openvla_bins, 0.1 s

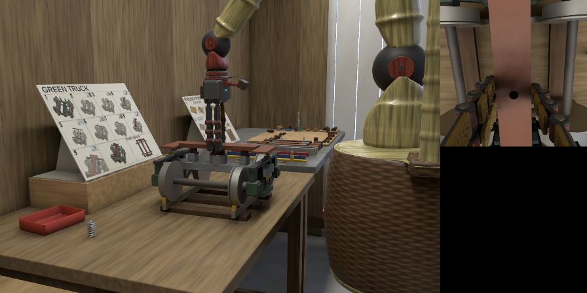R -5 -12 1208, 2 99 16, 37 -15 92, 43. Base. Camera 364, -1 -99 -16

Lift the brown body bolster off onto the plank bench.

128 125 128 128 128 128 65 128 128 128
